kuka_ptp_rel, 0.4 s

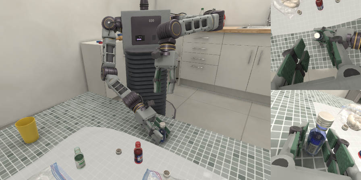R joints 21 7 -24 74 -137 24 -31, 755 -30 37, 79 51 -35, 55 -84 1, 42. L joints 93 17 -96 74 -100 68 -154, 716 -20 233, 35 -14 -93, -54 -84 -8, 43. Torso joints 136. Camera 1274 -177 488, -91 7 -41, 9 100 -3

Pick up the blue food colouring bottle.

R: PTP_REL {A1 0.06, A2 0.22, A3 -0.29, A4 -0.23, A5 1.06, A6 -0.65, A7 -0.48}
R: GRIP(19.9)
